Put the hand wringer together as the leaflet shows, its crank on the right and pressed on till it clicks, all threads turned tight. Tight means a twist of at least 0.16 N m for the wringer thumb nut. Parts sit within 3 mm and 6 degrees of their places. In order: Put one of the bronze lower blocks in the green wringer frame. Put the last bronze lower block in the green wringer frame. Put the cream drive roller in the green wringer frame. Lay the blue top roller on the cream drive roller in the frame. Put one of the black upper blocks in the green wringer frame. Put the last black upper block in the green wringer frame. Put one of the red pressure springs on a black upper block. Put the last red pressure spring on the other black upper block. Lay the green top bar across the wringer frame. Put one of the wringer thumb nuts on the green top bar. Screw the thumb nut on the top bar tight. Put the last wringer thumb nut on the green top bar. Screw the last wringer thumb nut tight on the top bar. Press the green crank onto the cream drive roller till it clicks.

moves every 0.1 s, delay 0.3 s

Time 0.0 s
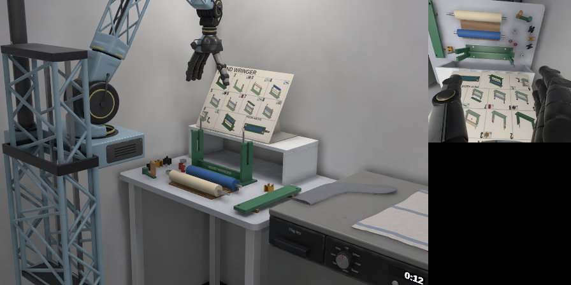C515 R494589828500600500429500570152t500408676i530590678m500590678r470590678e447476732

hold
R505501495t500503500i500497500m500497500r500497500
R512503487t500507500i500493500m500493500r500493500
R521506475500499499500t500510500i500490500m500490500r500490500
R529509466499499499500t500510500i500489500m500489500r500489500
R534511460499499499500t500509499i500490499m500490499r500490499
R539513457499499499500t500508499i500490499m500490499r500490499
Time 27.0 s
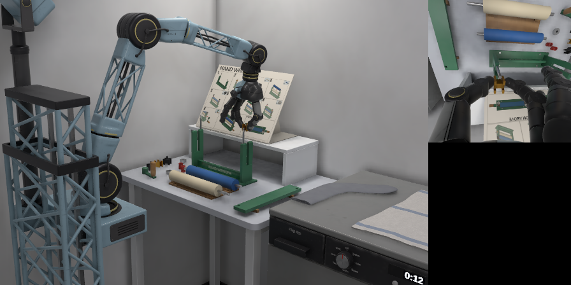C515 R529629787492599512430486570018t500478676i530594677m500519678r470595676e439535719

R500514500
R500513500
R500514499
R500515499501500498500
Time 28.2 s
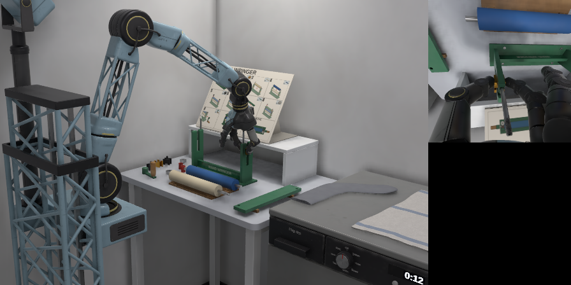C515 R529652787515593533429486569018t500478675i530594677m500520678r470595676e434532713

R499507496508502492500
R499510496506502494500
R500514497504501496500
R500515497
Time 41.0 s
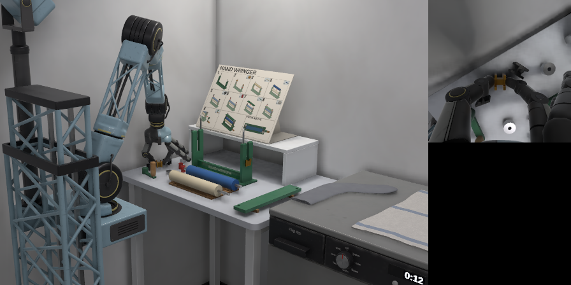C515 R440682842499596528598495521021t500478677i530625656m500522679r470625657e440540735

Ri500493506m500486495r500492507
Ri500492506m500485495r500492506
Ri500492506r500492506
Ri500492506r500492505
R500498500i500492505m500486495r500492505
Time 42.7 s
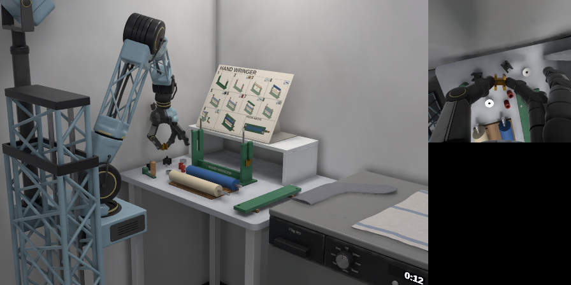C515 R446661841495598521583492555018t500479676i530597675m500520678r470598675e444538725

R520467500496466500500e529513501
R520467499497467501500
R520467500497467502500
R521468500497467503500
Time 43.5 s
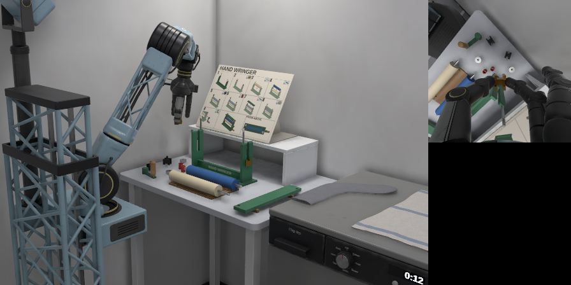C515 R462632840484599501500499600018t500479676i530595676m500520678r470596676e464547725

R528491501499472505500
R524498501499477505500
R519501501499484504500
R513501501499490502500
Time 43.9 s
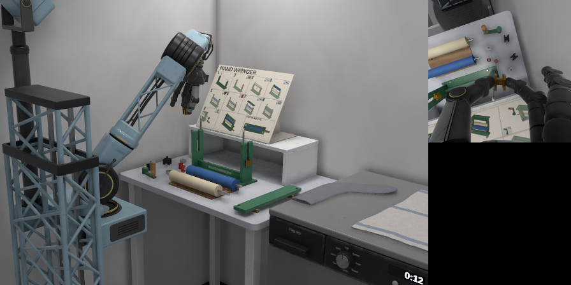C515 R473622839480597491454499589018t500479676i530595676m500520678r470596676e475557731

R507500500499494501500
R504500500500496500500
R503501500500498500500
hold
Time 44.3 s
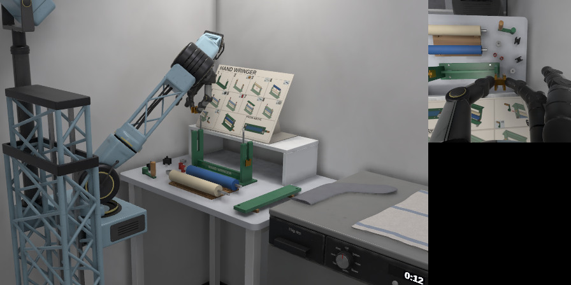C515 R481621840477596485433496574018t500479676i530595676m500520678r470596676e482564736

hold
hold
Re491492501
Re485487501
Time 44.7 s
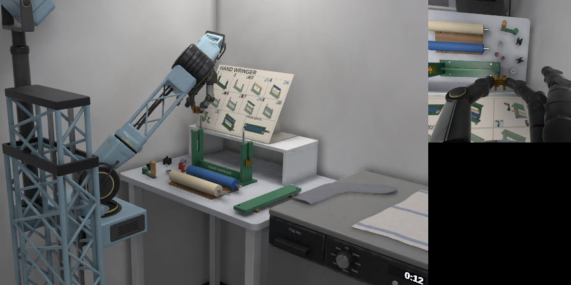C515 R482621840477596484430495571018t500479676i530595676m500520678r470596676e482565737

Re483486502
Re483488502
Re483489502
Re484489503
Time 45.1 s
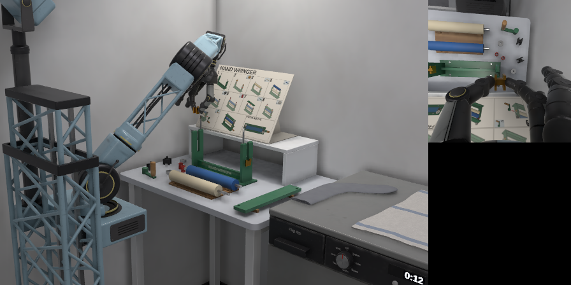C515 R482621840477596484430495572018t500479676i530595676m500520678r470596676e479563737

Re484489503
Re484491503
Re485492503
R502507498
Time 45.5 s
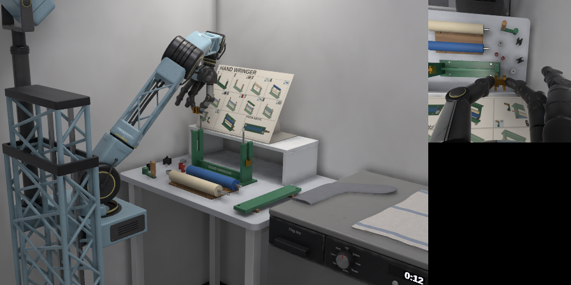C515 R482621840477596484430495572018t500479676i530595676m500520678r470596676e472558739

R504516497499500500500
R503528497
R501534499
R500532499
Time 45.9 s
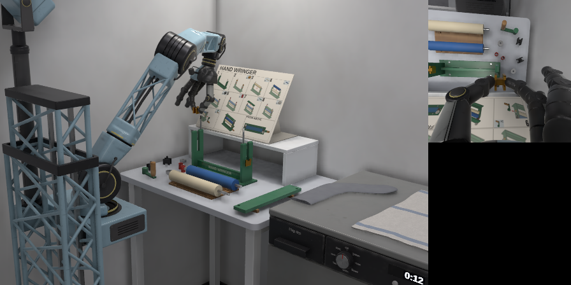C515 R482622840477596484430495572018t500479676i530595676m500520678r470596676e467555740

R500526500
R500519500
R500514500
R500513499
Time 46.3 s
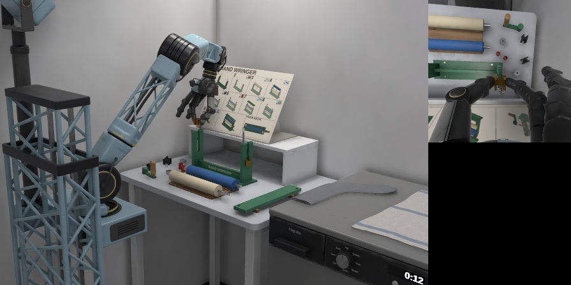C515 R483635839476596482430496572018t500479676i530595676m500520678r470596676e470557740

R501516499
R501515498502501497500
R501512498505501494500
R500510497511501489500
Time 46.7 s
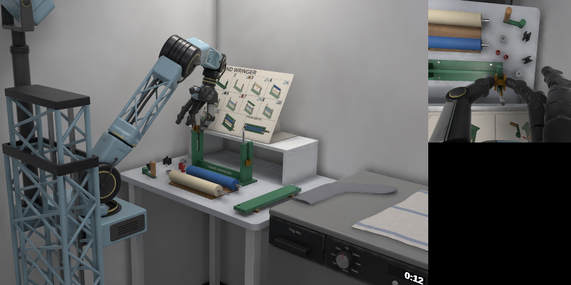C515 R483643839476596483430496571018t500479676i530595676m500521678r470596676e471558741

R499511496516501484500
R498510495519501480500
R498510496520501479500
R499511496519501480500
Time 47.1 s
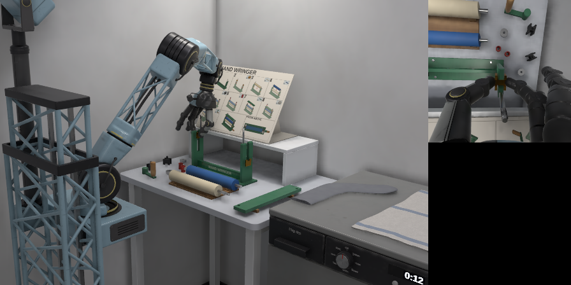C515 R483649839484598490431496572018t500479675i530595676m500521678r470596676e468554736

R498510496518501482500
R498511497514500487500
R499513497509500492500
R500515498
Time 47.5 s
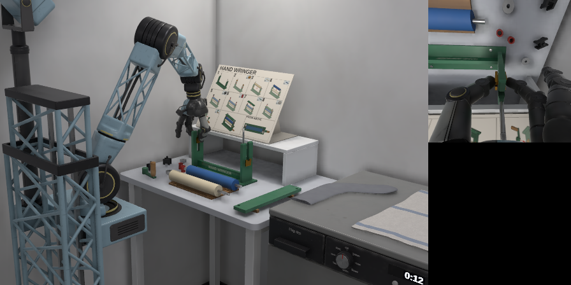C515 R482654838512598516431497572018t500480675i530595676m500522678r470596676e450540724

R500515499
R501512499
R501509499
R501505499t500504499m500492498
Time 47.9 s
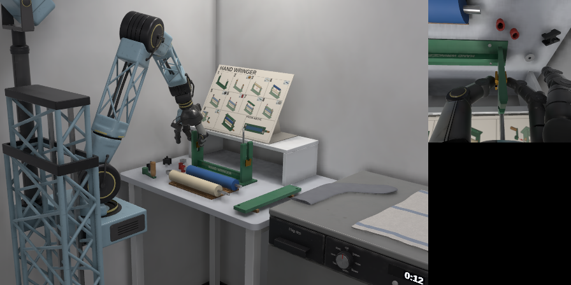C515 R482659838525592529430496572018t500480675i530595676m500522678r470596676e442536721

Rt500499500m500499500
Rm500501500
Rt500499500
R500500500t500499500
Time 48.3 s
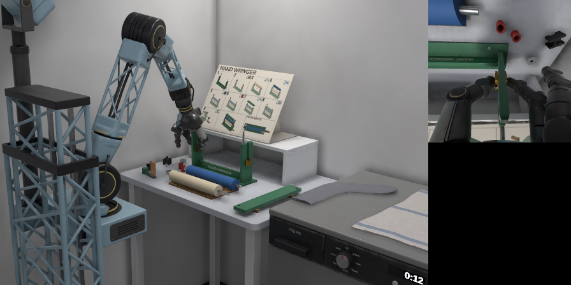C515 R482663838525592530430496572019t500480675i530595676m500522678r470596676e443537723

Rt500498500m500500499
Rt500494500i500502499m500504499r500502499
Rt500493500i500516492m500505499r500515492
Rt500494500i500519489r500517491
Rt500496500i500518489m500501500r500516490
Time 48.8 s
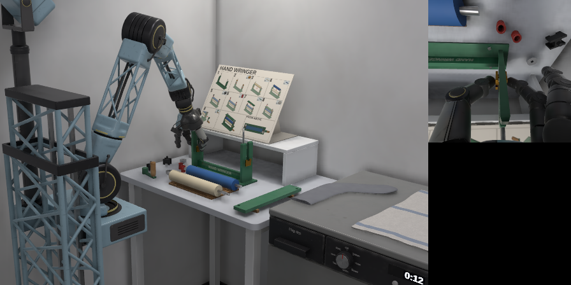C515 R482663838525592529430496572023t500478675i530595676m500524678r470596676e443537723

Ri500512491r500515489
Ri500512491r500512490
Ri500509493r500509492
Ri500506495m500499500r500505496
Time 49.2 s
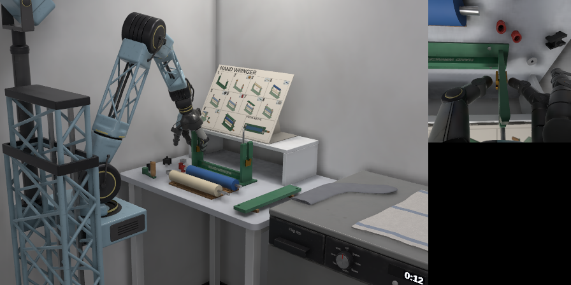C515 R482663838525592529430496572034t500472676i530612667m500529677r470611668e443537723

Ri500502498
R498495497
R494486493
R488476489i500501499
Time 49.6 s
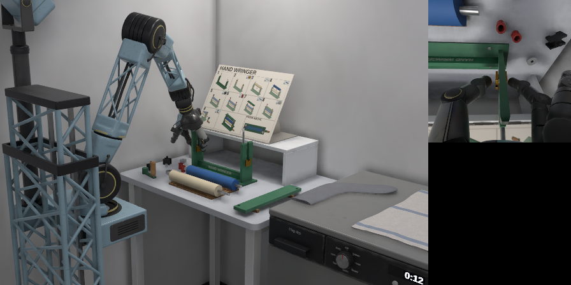C515 R482663838525592529430496572034t500471676i530623658m500528678r470623658e443537723

R485469485
R485469484500500500500
R488475487
R493485493
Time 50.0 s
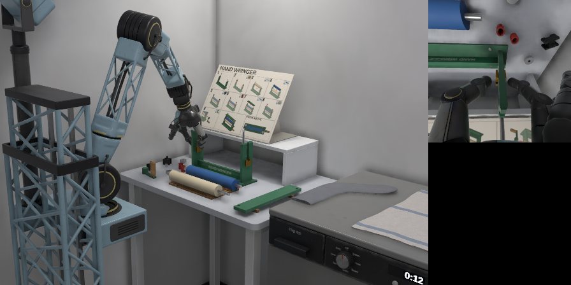C515 R479658835525592530430496572033t500471676i530624657m500527678r470625657e438534719

R498493497
hold
hold
hold
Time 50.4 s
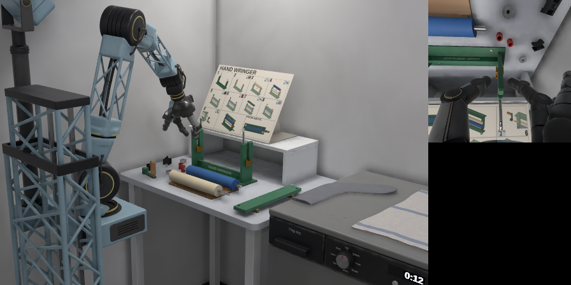C515 R474648830525592530430496572033t500471676i530625657m500527678r470625657e427530711

Rt500496501i500498501m500503501r500499501
Rt500481506i500491508m500518505r500491507
Rt500458506i500479515m500537505r500479515
Rt500445500i500471518m500554500r500475516
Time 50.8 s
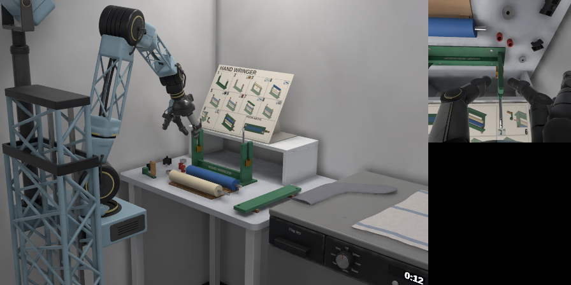C515 R474647830525592530430496572033t500471676i530625657m500527678r470625657e427530711

Rt500455497r500474514
Rt500473495i500484508m500525496r500483508
Rt500484495i500493503m500513496
Rt500491497m500507498
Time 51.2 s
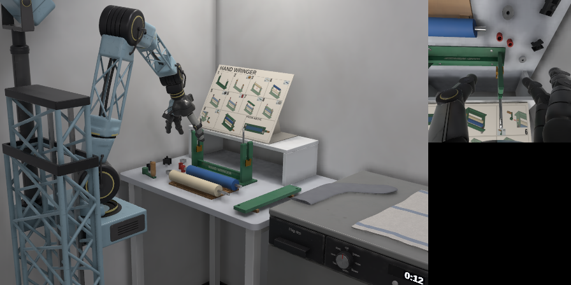C515 R474647830525592530430496572118t500429682i530601673m500571683r470603672e427530711

Rt500495498
R500496495500504502500t500501499i500496500m500497499r500495500
R500488486501510505500t500507499i500493500m500492500r500492500
R501481476501517508500t500509499i500490500m500489500r500490500
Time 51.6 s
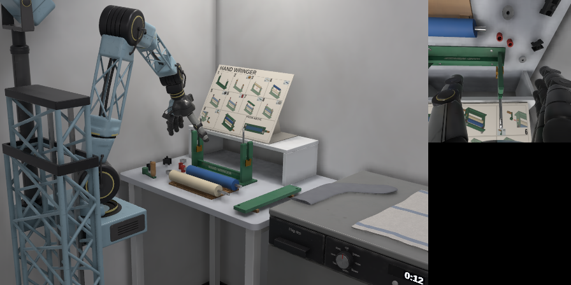C515 R474647830525592530430496572152t500408676i530591678m500589678r470591678e427530711

R502479469500522510500t500510499i500490500m500490500r500490500
R504486463499527512500t500510500i500490500m500489500r500490500
R505498458499530513500t500508500i500490500m500489500r500489500
R506511456499531512500t500507500i500489500m500489500r500489500
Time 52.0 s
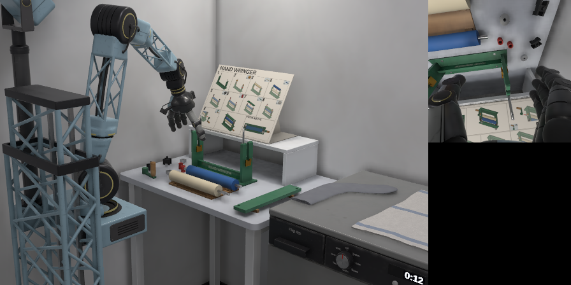C515 R474642822522594527445490583141t500416676i530582678m500580678r470581678e422529707

R507520455498531512500t500507500i500489500m500489500r500489500
R508525455497532511500t500507500i500488500m500489500r500489500
R508528454496532510500t500508500i500489500m500489500r500488500
R507530454496532509500t500508500i500488500m500488500r500488500
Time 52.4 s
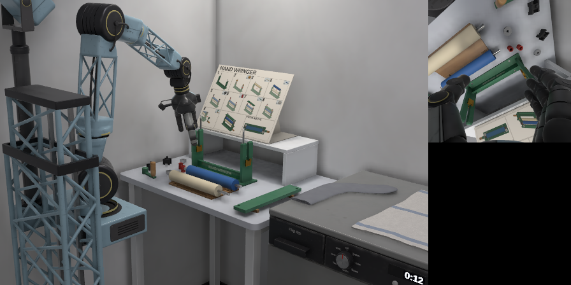C515 R476643805516597518487484598119t500425676i530569678m500567678r470568678e412527702

R508530455496532509500t500509500i500488500m500488500r500488500
R508528458495529508500t500510500i500488500m500488500r500488500
R507524463495525506500t500510500i500488500m500488500r500488500
R504518472496520504500t500511500i500490500m500495500r500495500
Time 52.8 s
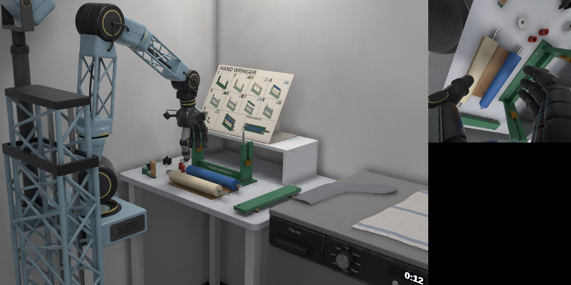C515 R479655785508599509536489593097t500433676i530555678m500554678r470554678e412527701

R502512481497514502500t500510500i500495500m500495500r500495500
R502508488498508501500t500510500i500496500m500497500r500496500
R501504493498504501500t500510500
R501502497499502501500t500501500i500499500m500499500r500499500
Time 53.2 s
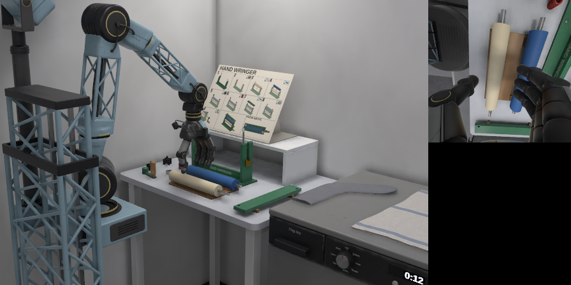C515 R481664771501600502566498575075t500444676i530542678m500542678r470543678e416528701

Rt500503500i500497500m500497500r500497500
Ri500499500m500499500r500499500
Rt500505500
Rt500505500i500501500m500501500r500501500
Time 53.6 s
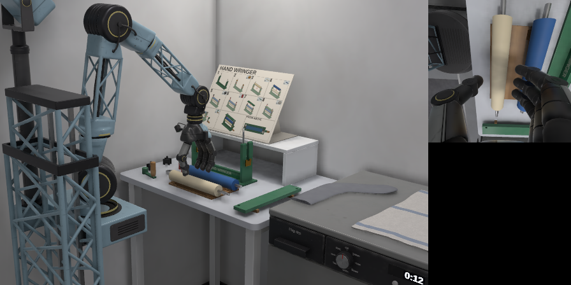C515 R481666768500600500571500571065t500452676i530540678m500540678r470540678e418528701

Rt500501500i500500499m500500499r500501500
Rt500504499i500498500m500498500r500498500
R500505500t500502499i500501500m500501500r500501500
R499514500i500501500m500501500e506502506
R499521500t500501500r500501500e511503508
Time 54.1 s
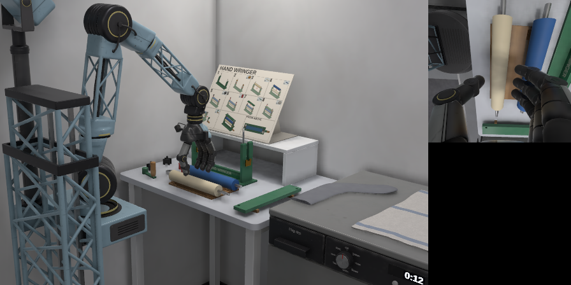C515 R481666768500600500570500571060t500456676i530539678m500539678r470539678e418528701

R498525500e516503509
R500523500
R500516500500500499500
R499511500t500503500i500497500m500497500r500496500
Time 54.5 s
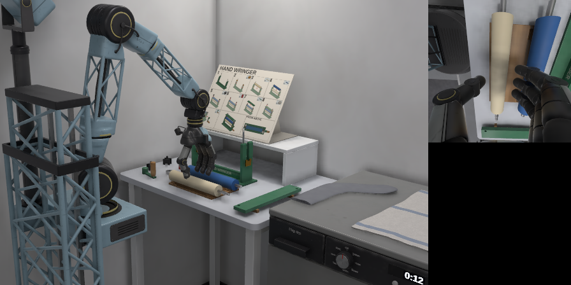C515 R481670769499600500570500571058t500458676i530539678m500539678r470540678e420528703

R500506500t500505500i500495500m500495500r500495500
R500503500r500495500
Rt500505500i500495500m500495500r500495500
Rt500505500i500495500m500495500r500495500
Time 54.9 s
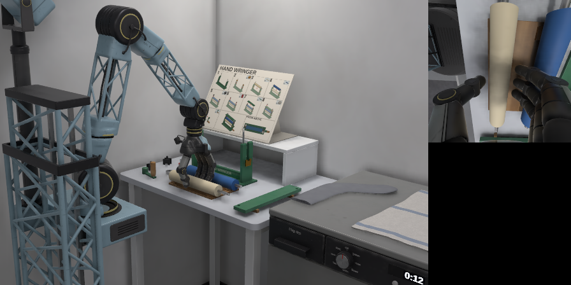C515 R481678769500600500571500571058t500458676i530539678m500539678r470539678e426529706

Rt500505500i500495500m500495500r500495500
R500500500t500505500i500495500m500495500r500495500
Rt500505500i500495500m500495500r500495500
Rt500504499i500498499m500498499r500498499
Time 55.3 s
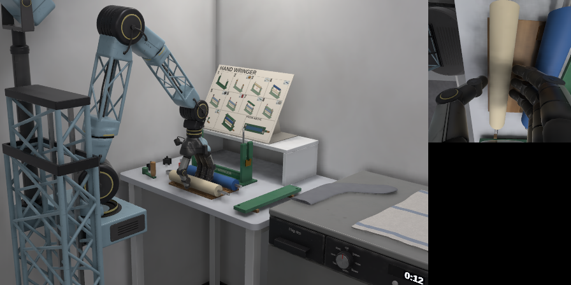C515 R481679769500600500570500571046t500464676i530533678m500533678r470533678e427530706

Rt500514496i500493498m500493498r500493498
Rt500525491i500488496m500488496r500487496
Rt500528489i500485496m500485496r500485496
Rt500528490i500484496m500484496r500484496
Rt500527490
R500498500
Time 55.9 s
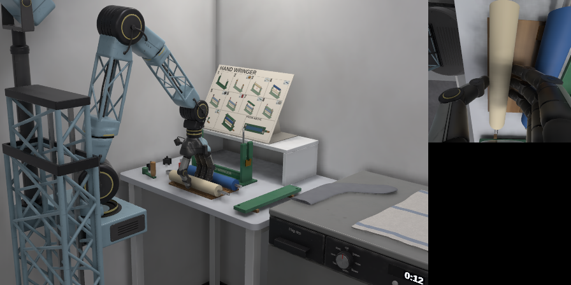C515 R481679769500600500570500571038t500469675i530530678m500530678r470530678e427530706

R500491500
R500482500
R501470502
R503461505501500499500
R508457514503500497500
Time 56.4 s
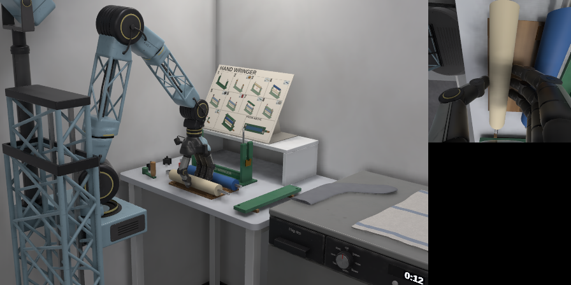C515 R481677769500600500570500571038t500469675i530530678m500530678r470530678e426529705

R512456525505500495500
R516456534506500495500
R518456537506500494500
R518456537507500493500
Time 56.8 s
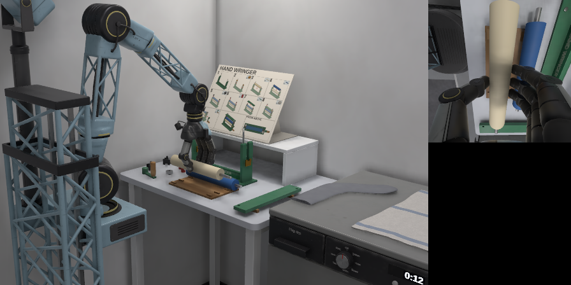C515 R483662773503600503570495571038t500469675i530530678m500530678r470529678e416528702

R518457538508500492500
R518457537508500493500
R517459536507500493500
R514465530506500494500
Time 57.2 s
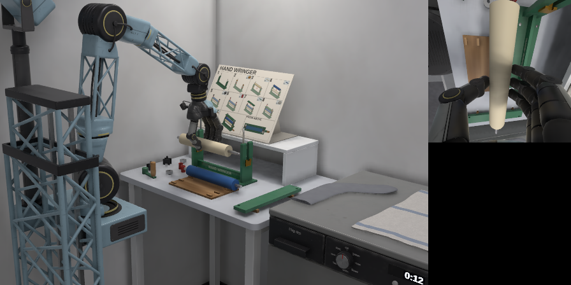C515 R491644789512598512569483570038t500469675i530530678m500530678r470529678e413527701

R511472523505500495500
R508480515504500497500
R505487510503500498500
R502492505
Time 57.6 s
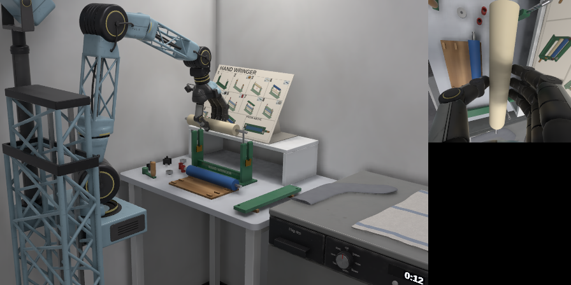C515 R498629803521595521567470568038t500469675i530530678m500529678r470529678e414528702

R502494503501500499500
hold
R500497500
hold
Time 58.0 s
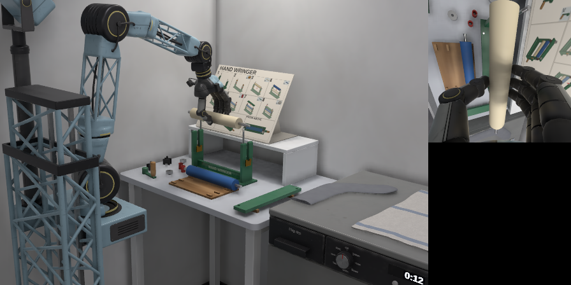C515 R500624807523594524567467567038t500469675i530530678m500529678r470529678e415528703

hold
R507498509
R513500517500500499500
R514506517
R509511511
R504520505
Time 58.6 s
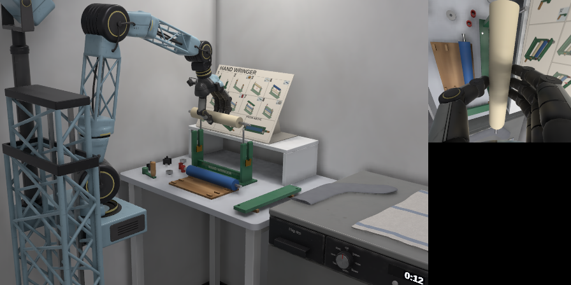C515 R501624808524594524566466567038t500468675i530529678m500529678r470529678e417528704

R501528502500500500500
R499531499
R499529499e513503504
R500523499e511503502
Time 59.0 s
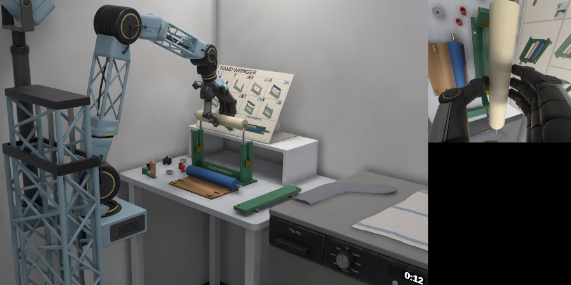C515 R506630814524594524566466567038t500468675i530529678m500529678r470529678e425530708

R500516499
R498515499500500499500
R499516499499500498500
R500518498498500498500
